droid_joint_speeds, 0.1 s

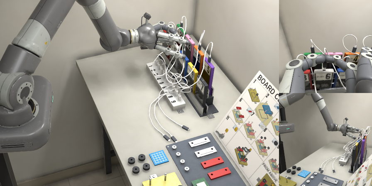R joints -55 55 -2 100 70 -78 95, 655 488 210, 98 19 -8, 19 -98 -1, 0, tips 0 -13 158, 30 115 165, 0 6 160, -30 126 156. Torso joints 844. Base. Camera 361 -1024 1251, 7 74 -67, 100 -9 1

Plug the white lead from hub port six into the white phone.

[-0.01, 0.02, 0.01, -0.03, 0.02, 0.00, -0.02, 1.00, 0.000, 0.000, 0.000, 0.000, 0.000, 0.000, 0.000, 0.000, 0.000, 0.000, 0.000, 0.000, 0.000, 0.000, 0.000, 0.00]
